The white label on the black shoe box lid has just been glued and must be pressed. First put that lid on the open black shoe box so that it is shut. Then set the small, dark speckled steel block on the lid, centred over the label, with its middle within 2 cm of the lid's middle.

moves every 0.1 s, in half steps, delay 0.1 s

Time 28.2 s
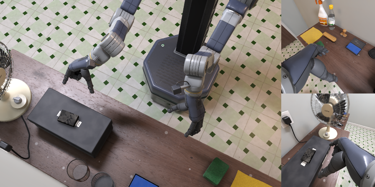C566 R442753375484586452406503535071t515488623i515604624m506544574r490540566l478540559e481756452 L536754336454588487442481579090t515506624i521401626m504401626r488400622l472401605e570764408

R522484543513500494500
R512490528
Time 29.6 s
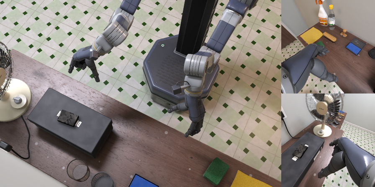C566 R446750383488590458406504535071t515488623i515604624m506544574r490540566l479539560e481757452 L536754336454588487442481579090t515506624i521401626m504401626r488400622l472401605e570764408

hold
hold
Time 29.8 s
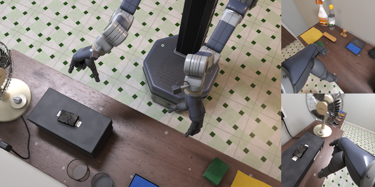C566 R446750383488590458406504535071t515488623i515604624m506544574r490540566l479539560e481757452 L536754336454588487442481579090t515506624i521401626m504401626r488400622l472401605e570764408

hold
hold
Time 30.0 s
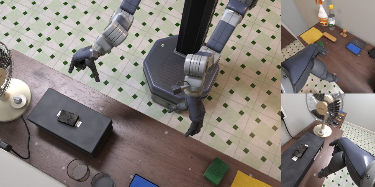C566 R446750383488590458406504535071t515488623i515604624m506544574r490540566l479539560e481757452 L536754336454588487442481579090t515506624i521401626m504401626r488400622l472401605e570764408

hold
hold
